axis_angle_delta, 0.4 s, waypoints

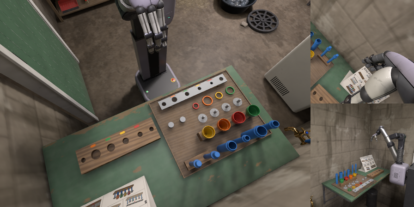R 500 -229 616, 0 0 -100, 100 0 0, 81, tips 13 -10 103, 18 89 104, 3 90 105, -11 90 102. Base. Camera 748 -328 869, -34 13 -93, 43 90 -3

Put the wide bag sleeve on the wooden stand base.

position: 0.0 0.0 0.0
base: 9.8 3.8 2.5
